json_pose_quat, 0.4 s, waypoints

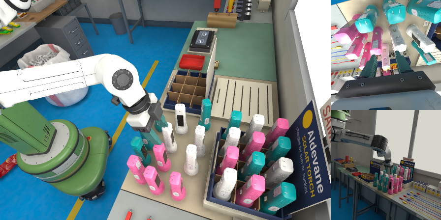R 736 -332 173, 29 -11 -95, 36 93 0, 52. Base. Camera 786 -618 630, -5 63 -78, 99 -6 -11
{"arm": {"position": [0.736, -0.332, 0.173], "rotation": [0.152, 0.183, 0.971, -0.028], "gripper": 0.052}, "base": [0.000, 0.000, 0.000]}

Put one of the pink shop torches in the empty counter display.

{"arm": {"position": [0.726, -0.361, 0.172], "rotation": [0.152, 0.183, 0.971, -0.029]}}
